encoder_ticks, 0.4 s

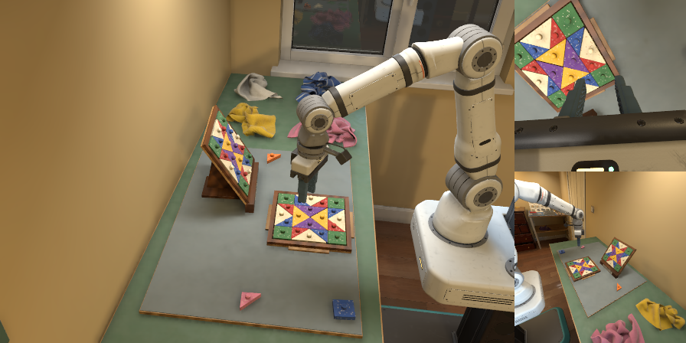R joints -19 12 103 0 64 43, 508 150 194, 0 0 -100, 42 91 0, 38. Torso joints 451. Base. Camera 522 1093 925, 10 -81 -58, -99 -13 2
1837,2189,3224,2046,2779,2540,38,451,0,0,2048

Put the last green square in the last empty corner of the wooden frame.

done
